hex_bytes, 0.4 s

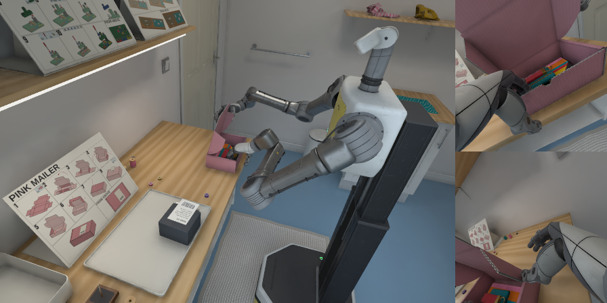R 27 719 1421, -25 41 -88, -96 0 27, 52, tips 13 19 134, 25 87 136, 6 87 135, -11 87 131. L 118 819 1162, -7 99 15, 96 10 -26, 56, tips 13 -14 134, 25 -87 136, 7 -86 135, -11 -88 131. Base. Camera 851, 4 55 83, 100 -7 0

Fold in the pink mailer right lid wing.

87B70197F8008008006CF8007CA7FC8008008008008008008008008008008008008008008006FF8008008008008008008027F3801800800800800800800
